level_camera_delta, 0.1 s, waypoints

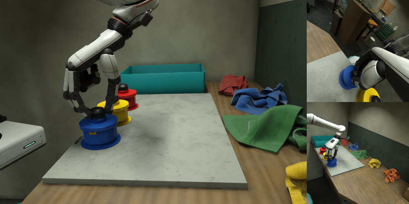R -153 190 569, 1 100 -1, -96 0 -29, 31, tips 21 39 177, 34 91 178, 9 92 178, -14 60 80, -31 59 72. Base. Camera 1095, -2 30 95, 100 5 0

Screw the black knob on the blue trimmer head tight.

R500500500502576500485t501516496i499494498m499491497r500500500l501499501 B500500500
